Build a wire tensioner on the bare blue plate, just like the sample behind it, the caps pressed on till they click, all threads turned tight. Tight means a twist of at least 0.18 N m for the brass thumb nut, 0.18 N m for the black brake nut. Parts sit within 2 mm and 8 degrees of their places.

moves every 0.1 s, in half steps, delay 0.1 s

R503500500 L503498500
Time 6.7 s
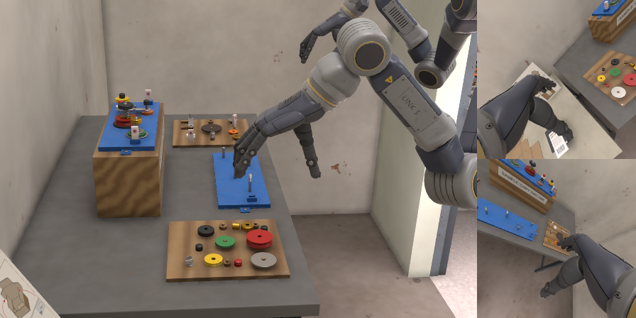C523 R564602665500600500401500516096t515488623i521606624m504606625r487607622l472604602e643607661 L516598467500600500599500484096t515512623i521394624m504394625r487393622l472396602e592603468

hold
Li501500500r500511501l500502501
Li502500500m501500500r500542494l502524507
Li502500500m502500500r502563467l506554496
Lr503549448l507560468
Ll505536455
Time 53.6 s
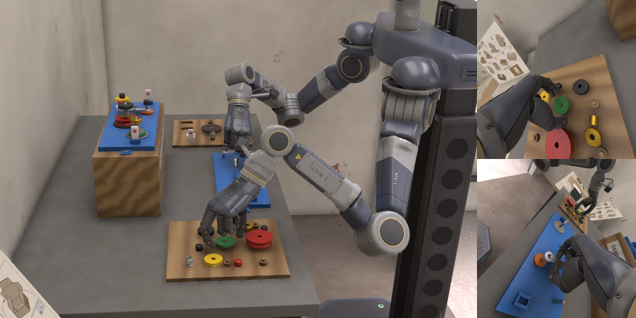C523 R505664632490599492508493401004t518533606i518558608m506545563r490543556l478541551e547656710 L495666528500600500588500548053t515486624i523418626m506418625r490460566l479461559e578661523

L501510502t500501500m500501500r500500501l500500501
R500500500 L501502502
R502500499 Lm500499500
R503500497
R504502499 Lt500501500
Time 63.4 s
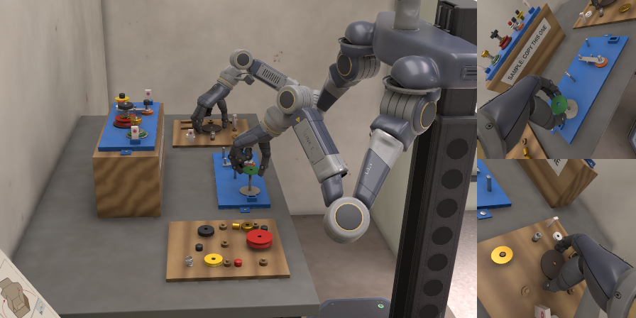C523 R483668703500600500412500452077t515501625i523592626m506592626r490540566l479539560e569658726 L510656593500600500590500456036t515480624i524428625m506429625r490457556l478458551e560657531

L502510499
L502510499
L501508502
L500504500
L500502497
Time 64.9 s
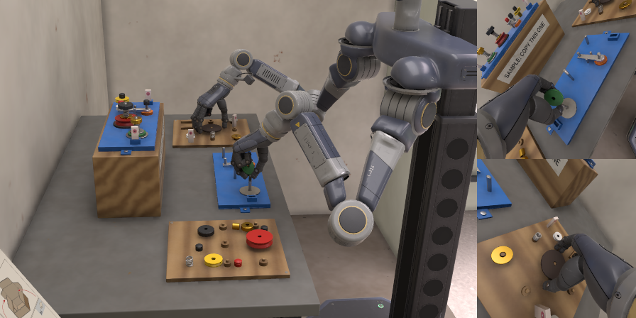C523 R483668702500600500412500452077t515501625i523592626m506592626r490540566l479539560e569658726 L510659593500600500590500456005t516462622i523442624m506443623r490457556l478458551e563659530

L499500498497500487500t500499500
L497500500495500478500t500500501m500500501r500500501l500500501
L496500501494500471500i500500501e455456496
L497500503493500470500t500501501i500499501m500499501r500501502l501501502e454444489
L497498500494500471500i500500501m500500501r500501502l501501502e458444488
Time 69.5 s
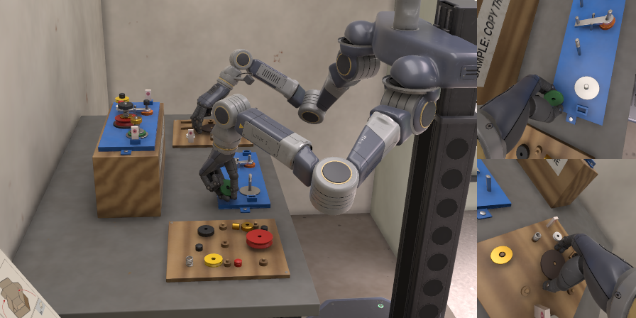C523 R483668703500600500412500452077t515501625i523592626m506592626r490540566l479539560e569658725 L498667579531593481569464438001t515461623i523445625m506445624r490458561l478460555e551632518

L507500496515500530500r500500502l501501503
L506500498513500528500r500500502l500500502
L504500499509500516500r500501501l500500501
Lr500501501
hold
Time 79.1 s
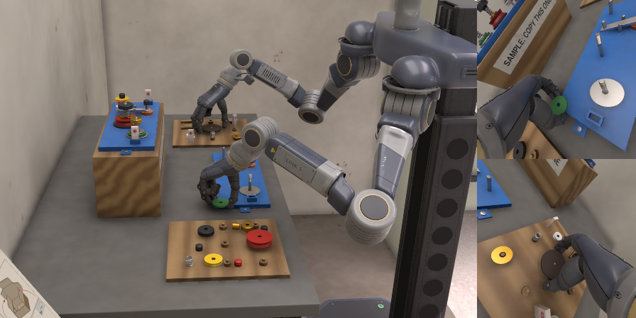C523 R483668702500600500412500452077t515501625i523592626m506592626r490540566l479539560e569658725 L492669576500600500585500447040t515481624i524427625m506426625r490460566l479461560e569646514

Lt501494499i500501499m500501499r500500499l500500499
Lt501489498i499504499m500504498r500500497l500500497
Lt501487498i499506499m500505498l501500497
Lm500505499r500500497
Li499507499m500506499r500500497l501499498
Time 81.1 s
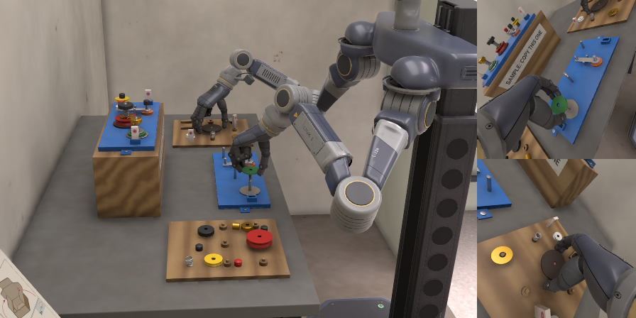C523 R483668702500600500412500452077t515501625i523592626m506592626r490540566l479539560e569658726 L510655593500600500585500448037t515480624i524428625m506427625r490458556l478459551e561639515

L501504502
L501510502
L501510502
L503508500
L502506499
hold
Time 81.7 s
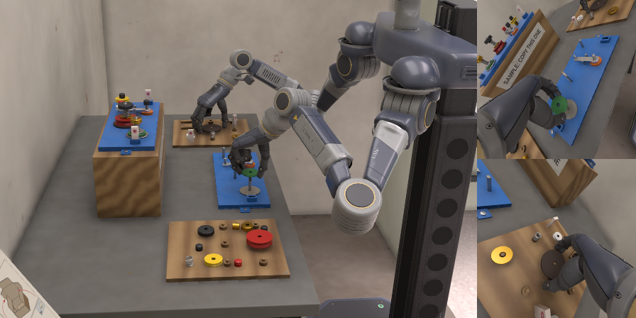C523 R483668702500600500412500452077t515501625i523592626m506592626r490540566l479539560e569658726 L510657593500600500585500448037t514480624i524428625m506427625r490458556l478459551e561641515

hold
L503500497
L503502497
hold
L501500502
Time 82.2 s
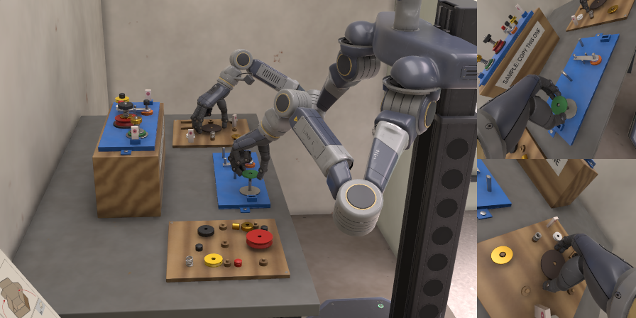C523 R483668702500600500412500452077t515501625i523592626m506592626r490540566l479539560e569658726 L510658593500600500585500448037t514480624i524428625m506427625r490458556l478459551e562641515

hold
hold
hold
L503504497
L503514497
L502532499502500499500
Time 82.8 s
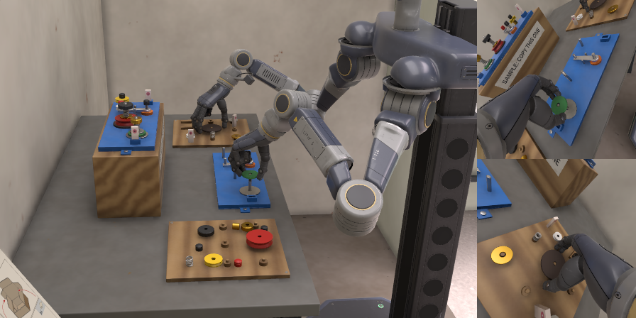C523 R483668702500600500412500452077t515501625i523592626m506592626r490540566l479539560e569658726 L510658593500600500585500448037t514480624i524428625m506427625r490458556l478459551e562641515

L503548500
L503538500
L503520500
hold
hold
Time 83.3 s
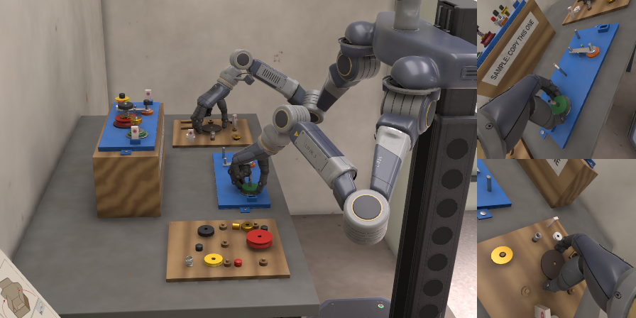C523 R483668702500600500412500452077t515501625i523592626m506592626r490540566l479539560e569658726 L510667593500600501585500448037t514480624i524428625m506427625r490458556l478459551e567647516

Lt502488498r500499499
L503502497
hold
Rt500503500i500497500m500496500 Lt501491498i500504499m500504499
Rm500495500 L503500500499498498500t500497500i500502500m500502500
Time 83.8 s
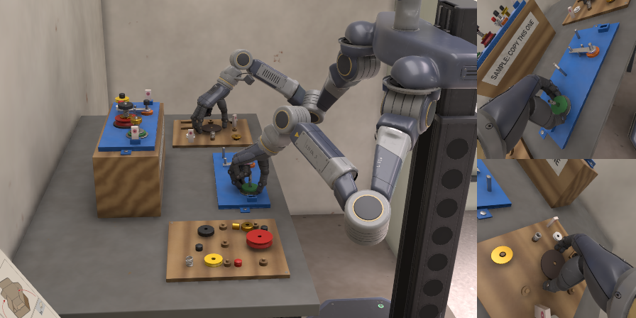C523 R483668703500600500412500452077t515501625i523592626m506592626r490540566l479539560e569658726 L510667593500600501585500448037t515480624i524428625m506427625r490457556l478459551e568647516

R502496499t500503500i500497500m500495500 Lt500501500i500499500m500499500
Rt500503500i500496500m500495500 Lt500502500i500498500m500498500
Rt500503500m500495500 L503498497t500503500i500497500m500496500
Rt500503500i500496500m500495500 L503492497t500504500i500496500m500495500
Rt500504500i500496500m500495500 L502486499t500511500i500488500m500487500r500502504l500500503e492486496
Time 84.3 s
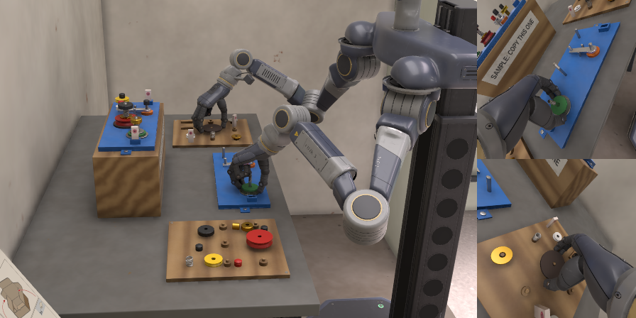C523 R483668702500600500412500452066t515505625i523587626m506585626r490540566l479539560e569658726 L510667593500600500586500449042t514482624i524425625m506425625r490457556l478459551e567647516

Rt500499500i500496500m501500500 L502478499t501511500i500488500l500501503e489482493
Ri500496500 L502472490r500502507l501503504
Rt500503500i500500499m500497499 L504470473r500500504l501502504
Rt500509500i500497500m500494499r500500498l500500498 L504470455t500501500r500500504l500500503
R503488500t500514500i500495500m500492499r500500497l501500497 L506478440500496500500r500500502l500500503
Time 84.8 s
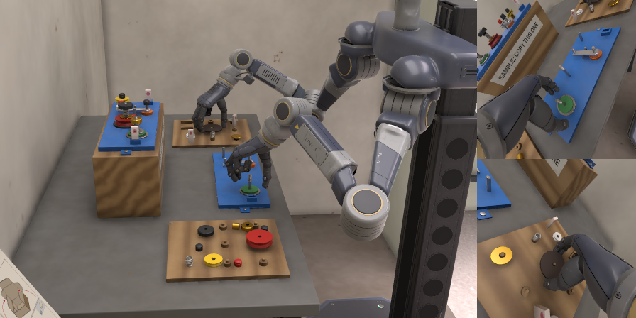C523 R483668702500600500412500452064t515505625i524584625m507584626r490540566l479539560e569658725 L511661590500600500586500449067t515494624i524413625m506412625r490459562l479461556e566643514

R503476497i500494500 L506484430500492500500m500500501r500500502
R506464482i499493500m500492499r500500497l501501497 L504490428500492500500r500500502e553498476
R509458464t501513499r500500497 L504492428500494500500l500500501
R514462436500498500500r500500497l500500498 L503492426500494500500r500501501
R520470412r500500497l500500498 L505494425500494500500
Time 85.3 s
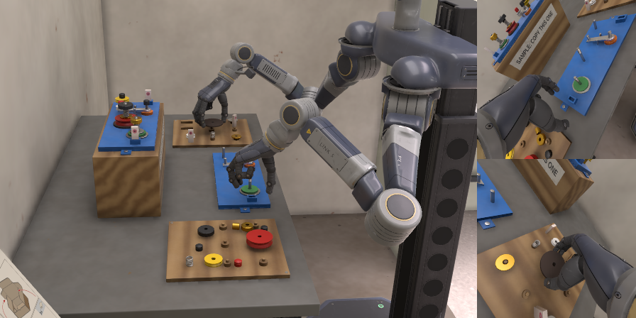C523 R483662700499600500412500452061t515507625i524583626m506583625r490540562l479540556e566655727 L511657574500600500588500453067t515494624i524412625m506412626r490459566l479461559e580643508

R522478400500496500500 L506494427500494500500
R524482398r500501497l500501498e466494484 L504492428500494500500e542496491
R522484400499498498500e462490483 L504492428e539494490
R522484400499496498500e455488478 L506492430498494501500e536496496
R521484398r499501499l500501499e450486472 L506494432498492501500e531498497
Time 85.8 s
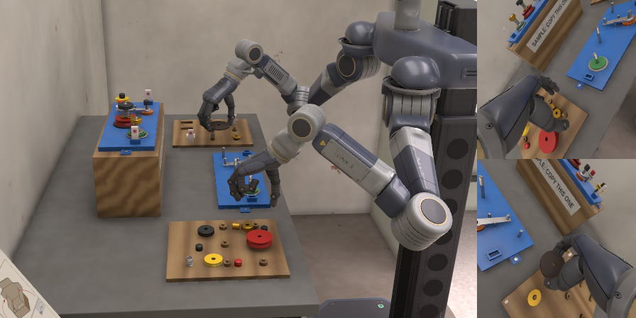C523 R489655672500600500414500450061t515507624i524583626m506582625r491541558l479541552e557654723 L512655551500600501591500458067t515494624i524412625m506412626r490460566l478461560e593643505

R522484400500498500500e446484467 L504496434500492500500
R522484400500496500500e444482461 L505498441500494500500
R522486400t500513500r500501499e443480454 L504500449
R522484400498498501500e443476449 L503508458500498500500
R522484400498496501500 L504516465
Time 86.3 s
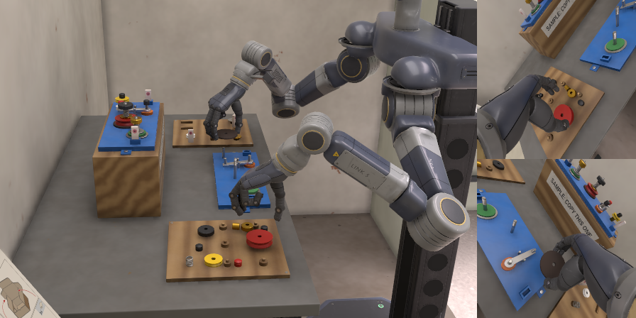C523 R494651644500600500415501447061t515507624i524583626m506582625r490542557l478542551e542649713 L513655534500600500593500463067t515494624i524412625m506412626r490460566l478461560e600643505

R520486407 L503520479
R518488414500496500500 L500520494
R519496424
R517504436 L503502503
R510516460e492500475
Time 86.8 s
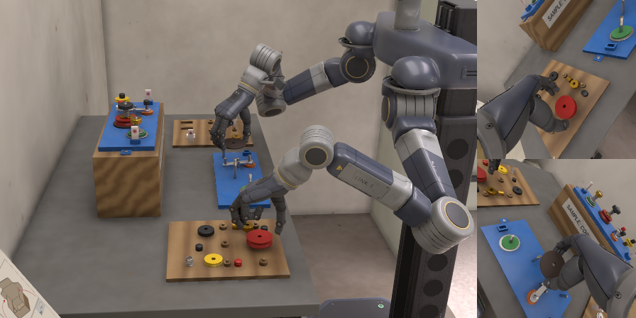C523 R500648618500600501417500444061t515507625i524583626m506582625r490542556l478542551e529643696 L513659529500600501593500464067t515494624i524412625m506412626r490460566l478461560e603646507

R506526482e503508495
R503518495
hold
hold
hold
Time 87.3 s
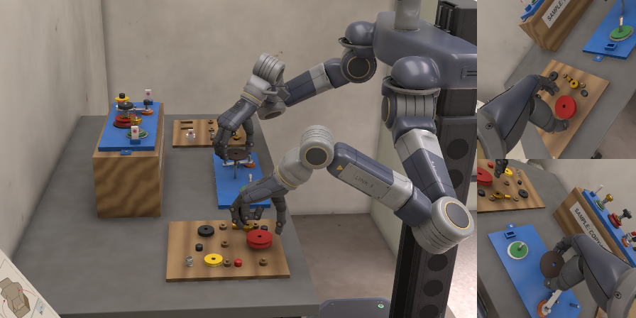C523 R501652612500600500417500444061t515507625i524583626m506582625r490542556l478542551e528643692 L513659529500600501593500464067t515494624i524412625m506412626r490460566l478461560e603646507

R503500503
hold
L501498504
hold
R501498502 L501498504
hold
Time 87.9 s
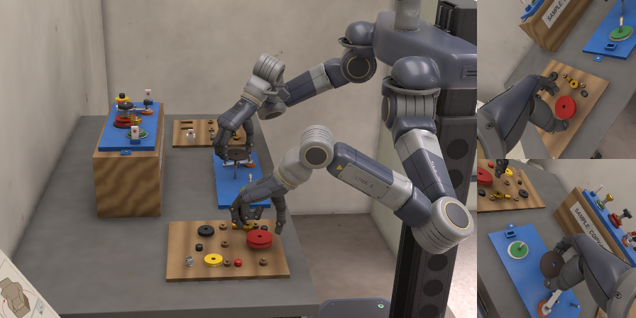C523 R501652612500600500417500444061t515507625i524583626m506582625r490542556l478542551e528644693 L513659529500600501593500464067t515494624i524412625m506412626r490460566l478461560e603646507

hold
R500504503 L503500503499498498500
R498510501 L503502503499496498500
R498510501 L501504502498492501500
R500508503 L501506502498490501500
L501510502500492500500
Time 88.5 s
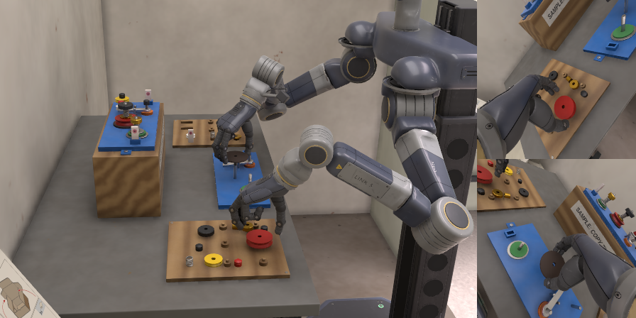C523 R500654612500600500417500444061t515507625i524583626m506582625r490542556l478542551e529645693 L513660529500600500594500467067t515494624i524412625m506412626r490460566l478461560e603646507

R503502500 L503514503500494500500
L503518500
R504500502 L501520502500498500500
R503500503 L501518502
L503512503
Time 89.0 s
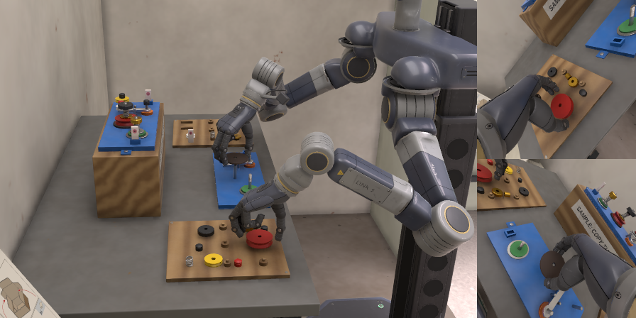C523 R500655612500600500417500444061t515507625i524582626m506582625r490542556l478542551e529645693 L513665529500600500596500472067t515494624i524412625m506412626r490460566l478461560e605649509

R500500503 L503506503
hold
hold
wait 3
R501500504
hold
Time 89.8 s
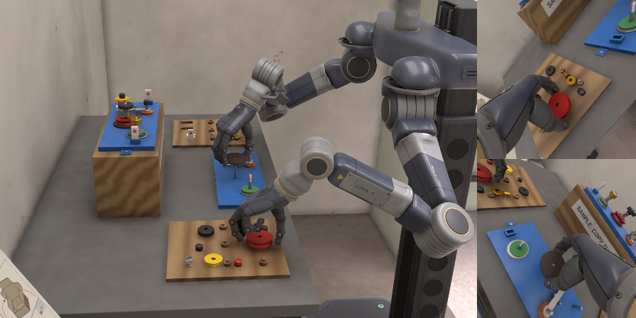C523 R500655612500600500417500444061t515506625i524582626m506582625r490542556l478542551e530645693 L513667529500600500596500472067t515494624i524412625m506412626r490460566l478461560e605651510

L501498502
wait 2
R503504503
R501512502
R501526502
R501536502
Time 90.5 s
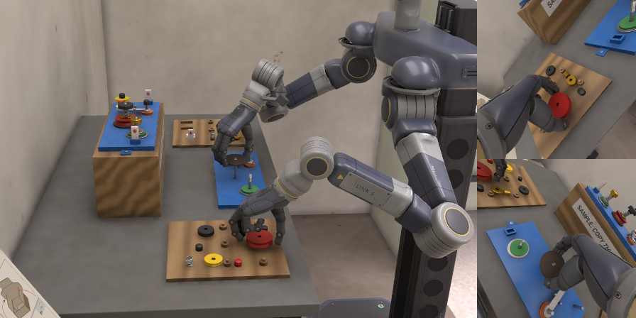C523 R500657612500600500417500444061t516506625i524582626m506582625r490542556l478542551e530646693 L513667529500600500596500472067t515494624i524412625m506412626r490460566l478461560e605651510

R503540503
R503540503498502501500t499514499
R501530502
R501516502
R501506502
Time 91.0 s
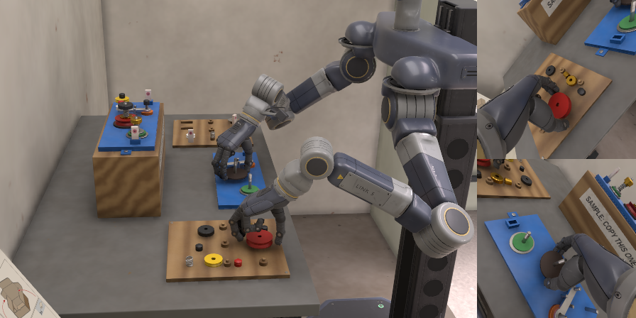C523 R500667612500600500417500445061t515507624i524583626m506582626r490542556l478542551e535653695 L513667529500600500596500472067t515494624i524412625m506412626r490460566l478461560e605651510

hold
hold
Rt500510500i500496500m500495499 Lt500496500i500504500m500504500
R503496503t500503500i500499500m500498500 L501500502t500495500i500505500m500505500
Rt500499500i500501500m500501500 Lt500495500i500505500m500505500
R501496502t500498500i500502500m500502500 L501498502t500495500i500505500m500505500
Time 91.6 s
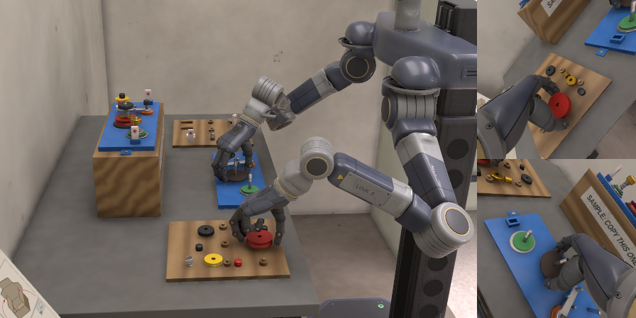C523 R500668612500600500417500445062t515506624i524583626m506583626r490542556l478542551e536653695 L513667529500600500596500472061t515491624i524416625m506415626r490460566l478461560e605651510

R501486502t500497500i500503500m500503500 Lt500496500i500505500m500505500
R502472506t500496500i500504500m500504500e486480502 L501498502t500496500i500505500m500506500
R501456520t500496500i500507500m500508500r500500503l500499501 Lt500499500i499500500m500501500
R501446541t500498500r500499504l500498505 L501496502t500494500i499502500m500502499r500500499l501500499
R501456572500502500500r500500505l500499504 L503486503t500488499i499504499m500504498r500500497l501500497
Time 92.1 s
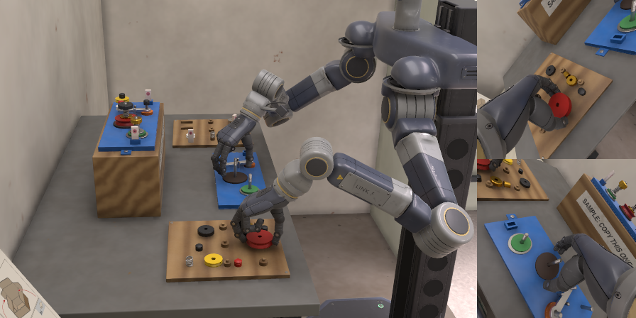C523 R500662614499600500416499445072t515501624i524589626m507589626r490542557l478541552e534650696 L513667529500600500596500472053t515489624i524421626m506421626r490460566l478461560e605651510

R502474598500504500500t500501500r500499504 L502474506t501486498i500506499m500506498
R502488611499506498500r500500503l500500502e548514569 L500462521r500500497l501500497e484476482
R502496614502506499500e557514570 L497456542t501487499i500507500m500508499r500500497
R501498612502504499500r500500502e563518559 L491460570500504500500t500487499r500500497l501499498
R501498609500504500500l501500502e567518551 L488470594500508500500r500500497l500500498
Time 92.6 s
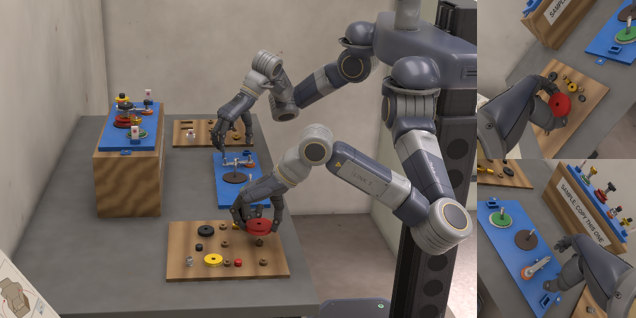C523 R500655640499600500414499448076t515501624i524592626m507593626r490542563l478540557e544652712 L513659533500600500596500472051t515487624i524421625m506421625r490460562l479461556e602646507

R501500609500504500500r500500502e567516545 L486478604500508500500
R501498612502506499500r500499501e565512539 L486480607500506500500r500499497l500500498
R502498611502506499500r500499501l500499501e561510532 L486482607500506500500
R501498609500504500500r500499501e557508527 L487482605500506500500
R501498609500504500500e553504523 L487482605501506502500r499499499l500499499
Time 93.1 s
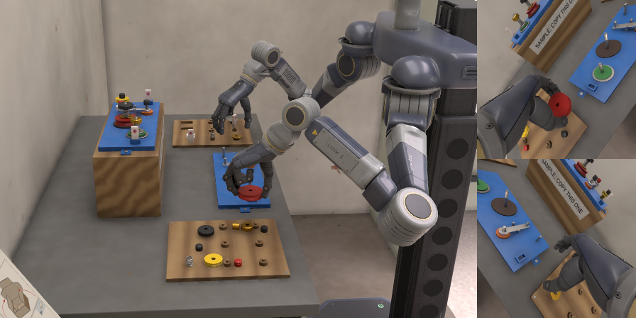C523 R500655670500600500412500452076t515501624i524592626m507593626r490541565l479540559e563656724 L508653561500600499594499466051t515487624i524421626m506421625r491460558l479461553e582640505

R501498612502506499500e547500521 L487482605501506502500
R501498612502506499500e540496519 L487482605500506500500
R501498609500506500500e536494517 L486482604500506500500t501486498m500507499r500499499l500499499
R501500604500506500500e530492517 L486484601501508502500
R502500595502506499500e523490515 L488486594501510502500
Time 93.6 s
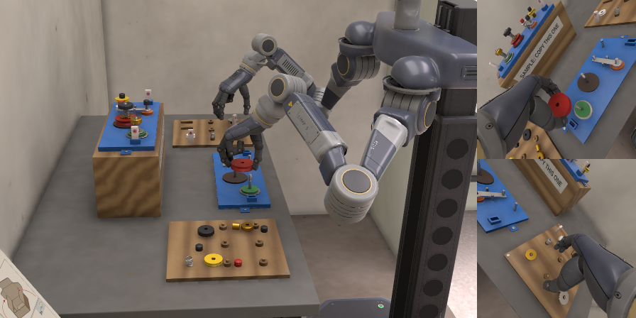C523 R500655701500600499410500457076t515501624i524592626m507593626r490540566l478539559e576657729 L504648591501600499592499460051t515487624i524421626m506421625r490459557l478459552e555632515

R502504582503504500500e518490511 L490492584r500499499l500499500
R501510570501502502500e516496507 L493502569
R502522546 L495518544
R503528521 L498526520
R501520504 L502518506
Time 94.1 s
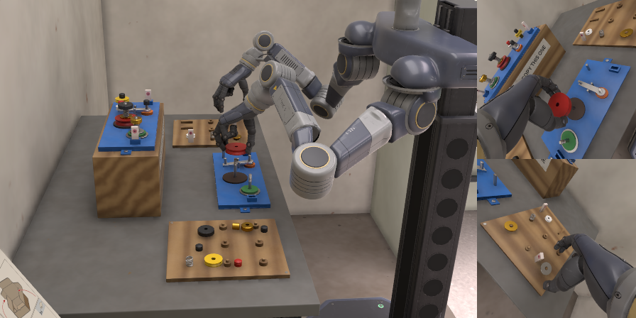C523 R500658722500600499409500459076t515501624i524592626m507593626r490540566l478539559e581656731 L501649612500600499590499456051t515487624i524421626m507421626r490457556l478458551e540627529

hold
L502500499
hold
hold
hold
R503498497 L502498496
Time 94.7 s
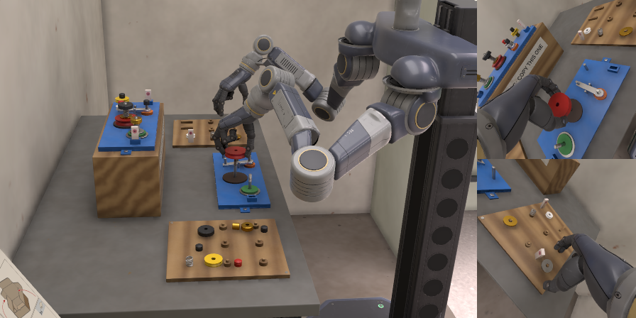C523 R500661723500600500409500459076t515501624i524592626m507593626r490540566l478539559e582657730 L501651613500600499590500456051t515487624i524421626m507421626r490457556l478458551e540629530

R503498495 L503498495
L502498496
hold
R502498499
hold
Rt500508500i500494500m500492500 L503502497500502500500
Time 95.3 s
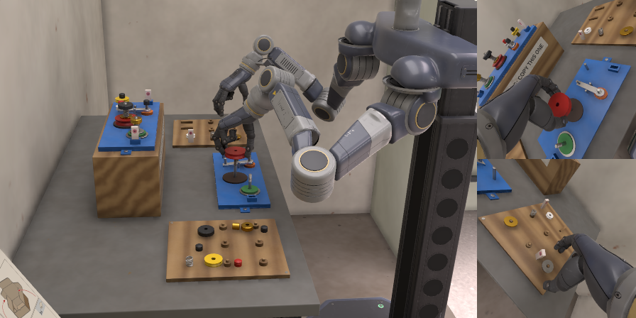C523 R500661723500600500409500459076t515501624i524592626m507593626r490540566l478539559e582657730 L501651612500600500590500456051t515487624i524421626m507421626r490457556l478458551e540629529

R502500499t500512500i500490500m500488500 L503508497501502502500
R502504499t500512500i500490500m500488500 L502514499
R503504497t500510500i500490500m500495500 L502516499
R503504497t500503500i500496500m500494500 L502524499
R502504499t500502500i500496500 L502536499
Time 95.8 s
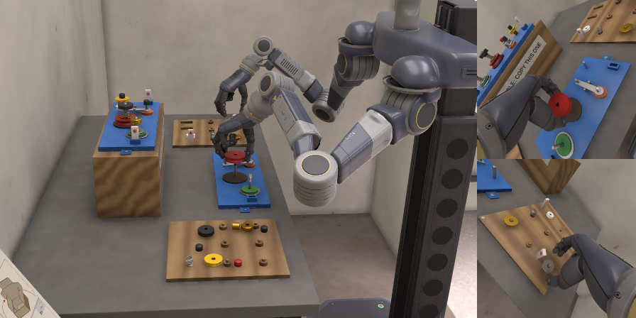C523 R500661722500600500409500459048t515516624i524578626m507580626r490540566l478539559e582658730 L501655612499600500590501456051t515487624i524421626m507421626r490457556l478458551e542631529

R502502499i500497499m500498499 L503544497
R502502499t500506499i499495499m500497499r500500498l501500499 L504546499
R502504499t500501500i500499500m500499500r499500500l501500500 L503538500e512518495
R503508500i500501500m500500501r500500501 L502524499
R503516500m500501500r500500501 L502512499
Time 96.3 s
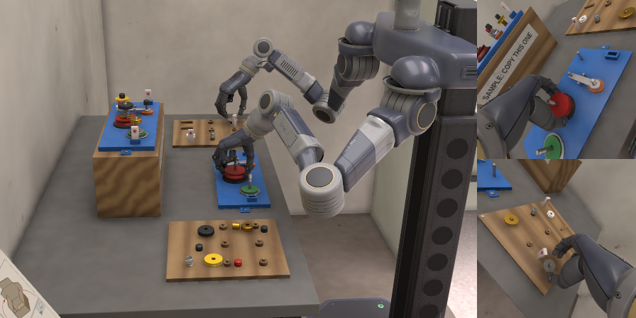C523 R500663723500600500409500459041t515519624i524574625m506575625r490540565l479539559e583658729 L501666612499600500590500456051t515487624i524421626m507421626r490457556l478458551e545638528

R503526497 L502504499
R502524499
R502510499
hold
hold
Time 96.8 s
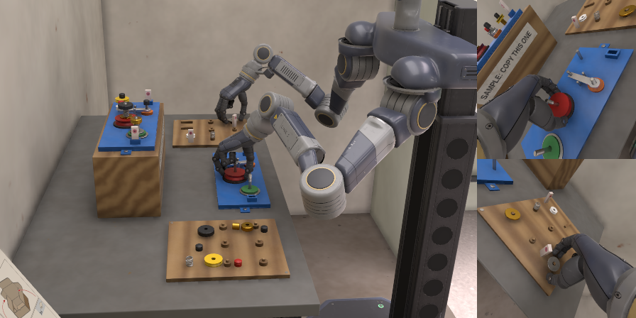C523 R500668723500600500409500460043t515518624i524575625m507576625r490540566l479539559e584661727 L501667612499600500590501456051t515487624i524421626m507421625r490457556l478458551e546639528

R502500499t500506500i500496500m500495500 L503500497t501493500i499503500m500503500
Lt500499500i500500501m500501500
Rt500505500i500496500m500495500 Lt500501500i500499500m500499500
Rt500504500i500496500m500495500 L502498499t500503500i500497500m500497500
Rt500504500i500496500m500496500 L502492499t500504500i500496499m500496500
Rt500504500i500496500m500495500 L502484499t500506500i500493500m500492500r500501502l500501501
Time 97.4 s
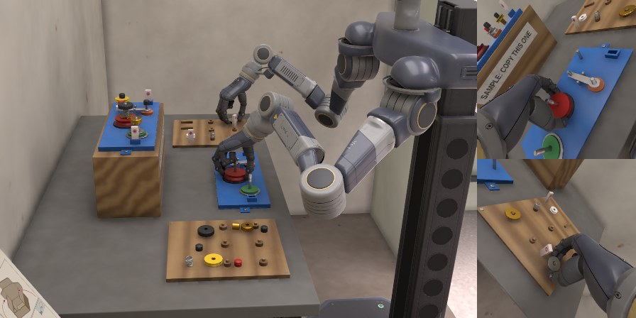C523 R500668723500600500409500459030t515524625i524570625m506569625r490540566l479539559e584661726 L501667612499600500590501456056t515490624i524419626m507419626r490457556l478458551e546639528

R502498499t500499500i500496500m500501500 L503472497t500504500m500494500r500503503l501502505
Rt500505499i500499500m500498499 L503464495t500502500i500497500m500497500r500502506l500501503
Rt501511497i499498499m500496498r500500497l500501498 L499452483r500501504l501501505
R502496499l501500497 L494446468l501501504e500468482
R502486499t501509498i499496499r500500497l501500497 L490456448r500500502
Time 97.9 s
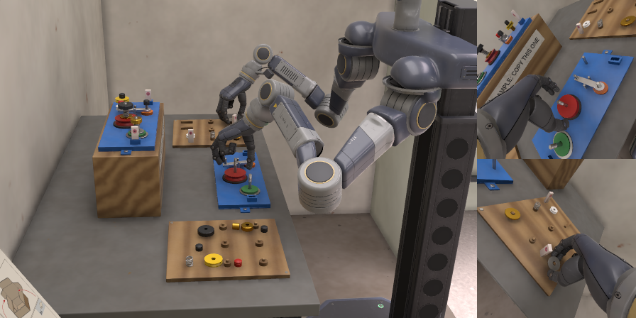C523 R500668723500600500409500459028t515526624i524569625m507568625r490540564l479539558e584661727 L500657610499600500590501456067t515494624i524413626m507413626r490460562l478460556e544635527

R502470496m500495499r500500497l501500498 L486470434r500500502l500500502
R504452489r500500497l500500498 L483484425500498500500r500500502
R505438478r500500497l500500498e481468527 L484494422500496500500r500500502l500500501
R506440448e477472522 L484498422r500500502
R507450418r500501497l500501498 L484498422500498500500
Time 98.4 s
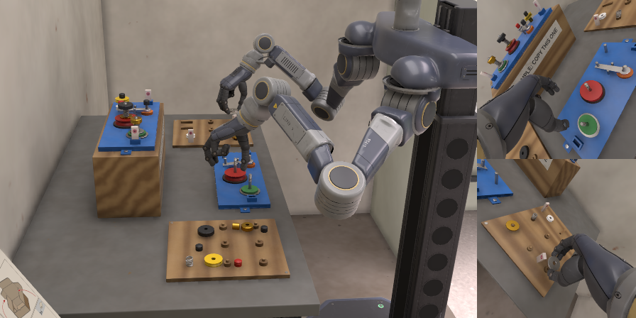C523 R500657719500600500409500460027t515526624i523568625m507568625r490540560l479539554e581657731 L496651591499600500590501457067t515494624i524413626m507413626r490460565l478460559e553633517

R510470400500496500500 L484500422e542500469
R510486392500494500500t500511498i500495499m499494498r500501498l500501498 L484500422500498500500
R512496390499494498500t500512498i500494499r500501498 L484500422
R512496390499494498500t501513497m500493498l500501499 L485500424500498500500
R509496390500496500500r499501499l500501499e454494486 L483498425500496500500
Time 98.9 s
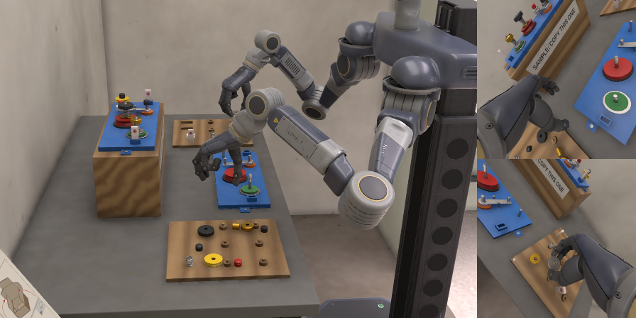C523 R502651694500600500410500456027t515526624i524568625m506568625r490541557l478541552e573656729 L491651572499600500591501458067t515494624i524413626m507413626r490460566l479461559e564634510

R509496390500496500500t501512497r499502499e447488484 L482498423
R512496390498494501500e439488478 L485498424
R512496390e433486470 L483500425500498500500
R510496392500496500500e428482464 L482498423
R510496392500496500500e424478457 L483498425500498500500
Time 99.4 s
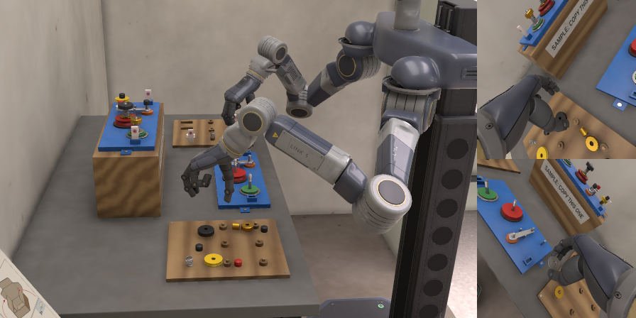C523 R505651660500600500412500452027t515526624i524568625m506568626r490543556l478542551e557653724 L485651548500600501592500460067t515494624i524413626m507413626r490460566l479461559e571634506

R510498392498496501500 L485500426
R510496392497496500500 L485498424498498501500
R512496393499494498500 L485498424498496501500
R512496393 L485498426e498482494
R510496392498496501500 L486500434499498498500
